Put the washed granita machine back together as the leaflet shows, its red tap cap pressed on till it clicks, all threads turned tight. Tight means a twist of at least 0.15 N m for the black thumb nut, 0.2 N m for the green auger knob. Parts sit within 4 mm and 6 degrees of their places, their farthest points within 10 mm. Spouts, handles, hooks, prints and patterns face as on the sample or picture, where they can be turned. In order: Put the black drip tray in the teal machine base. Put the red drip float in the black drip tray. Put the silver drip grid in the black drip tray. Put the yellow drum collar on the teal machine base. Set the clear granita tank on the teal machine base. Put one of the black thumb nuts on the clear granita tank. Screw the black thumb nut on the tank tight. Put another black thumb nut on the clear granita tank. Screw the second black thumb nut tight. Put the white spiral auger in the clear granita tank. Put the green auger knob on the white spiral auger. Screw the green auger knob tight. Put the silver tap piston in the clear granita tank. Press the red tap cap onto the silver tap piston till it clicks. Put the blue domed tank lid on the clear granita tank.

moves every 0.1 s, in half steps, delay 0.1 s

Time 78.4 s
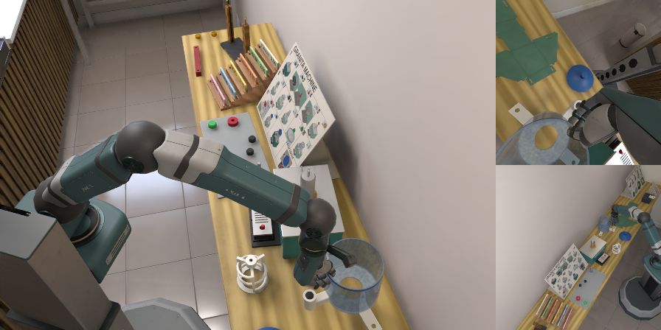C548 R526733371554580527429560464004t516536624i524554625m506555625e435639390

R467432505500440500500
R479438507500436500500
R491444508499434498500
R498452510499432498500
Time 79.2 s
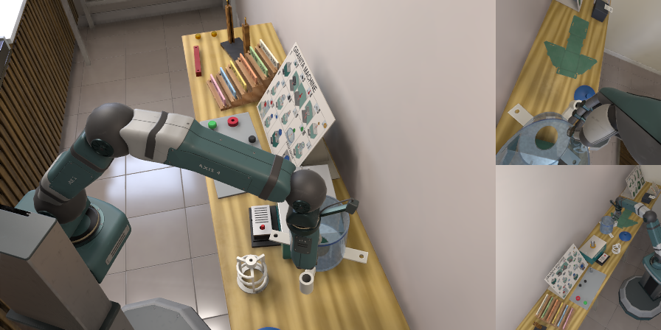C548 R519712376515580558480560423003t515536624i524554625m506555625e429633391

R520470526500434500500
R521472530500436500500
R524474531500434500500
R522474536500434500500
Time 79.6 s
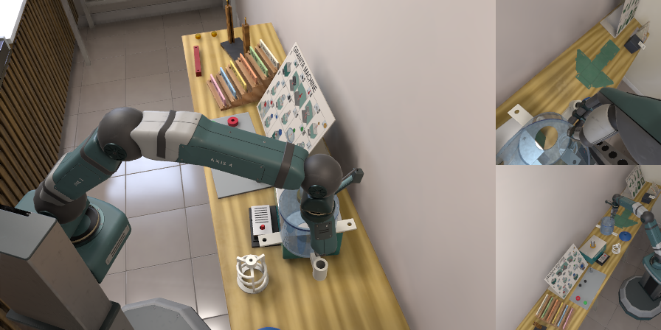C548 R523705382484580558523560423003t515536624i524554625m506555625e435639392

R521476539500436500500
R521478543500436500500
R519480544500436500500
R516482548500434500500
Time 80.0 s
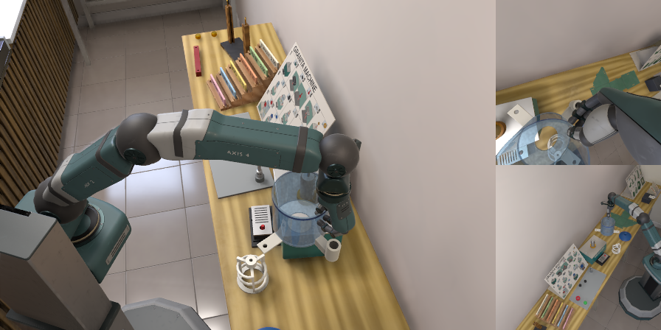C548 R526701389462580546552559439003t515536624i524554625m506555625e440643394

R510482550500436500500
R506482554500436500500
R503482558500434500500
R500484556500434500500
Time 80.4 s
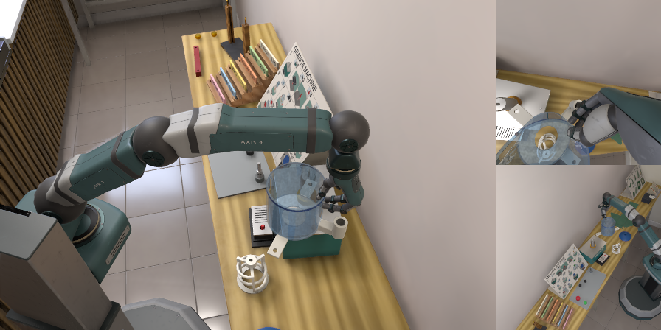C548 R528697398446581524574559469003t515537624i524554625m506555625e445649399

R496486558500434500500
R488486559498434501500t499507497i498495498m500494497
R484486559498434501500
R479486557498434501500
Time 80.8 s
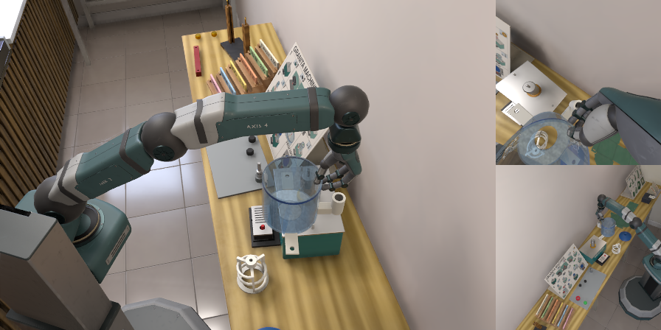C548 R527695409442581495581558506003t515537624i524554625m506555625e446651405

R476486556499434503500
R471486554499436503500
R467488551498436501500
R462490549498436501500
